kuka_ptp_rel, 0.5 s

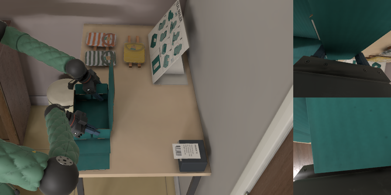R joints 73 17 -120 106 10 -86 121, 693 45 831, 81 -8 -58, 10 100 -1, 2. L joints 18 43 -39 111 20 -75 40, 723 289 831, 53 6 -85, 6 99 10, 75. Torso joints 820. Camera 680 -881 2097, 16 65 -74, 99 -14 8

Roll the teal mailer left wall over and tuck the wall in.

R: PTP_REL {A1 -0.01, A2 -0.03, A3 0.01, A4 -0.09, A5 0.05, A6 0.07, A7 -0.03}
R: GRIP(0.0)
L: PTP_REL {A1 -0.73, A2 2.49, A3 1.41, A4 -0.72, A5 9.20, A6 7.63, A7 -4.11}
L: GRIP(66.4)
